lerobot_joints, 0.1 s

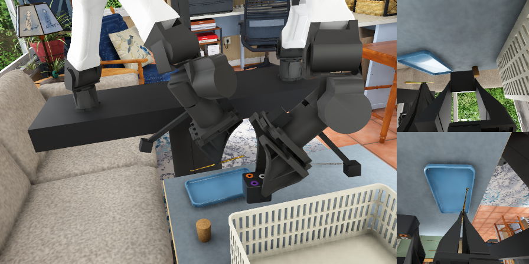R joints 37 32 103 28 66 -49, 368 -17 812, -4 49 -87, -100 0 4, 3. L joints 20 49 76 42 42 -72, 490 43 825, -10 -75 -66, 99 -13 -1, 44. Camera 907 -135 1163, -88 14 -46, 20 98 -8
{"right_j1.pos": 37.1, "right_j2.pos": 31.8, "right_j3.pos": 103.4, "right_j4.pos": 28.0, "right_j5.pos": 65.6, "right_j6.pos": -48.8, "right_grip.pos": 4, "left_j1.pos": 19.6, "left_j2.pos": 49.1, "left_j3.pos": 75.8, "left_j4.pos": 41.8, "left_j5.pos": 42.3, "left_j6.pos": -71.6, "left_grip.pos": 59}

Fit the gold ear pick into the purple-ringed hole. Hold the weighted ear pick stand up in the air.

{"right_j1.pos": 34.9, "right_j2.pos": 32.6, "right_j3.pos": 101.4, "right_j4.pos": 29.6, "right_j5.pos": 63.0, "right_j6.pos": -39.4, "right_grip.pos": 0, "left_j1.pos": 19.3, "left_j2.pos": 48.8, "left_j3.pos": 76.0, "left_j4.pos": 42.2, "left_j5.pos": 42.3, "left_j6.pos": -72.3, "left_grip.pos": 45}
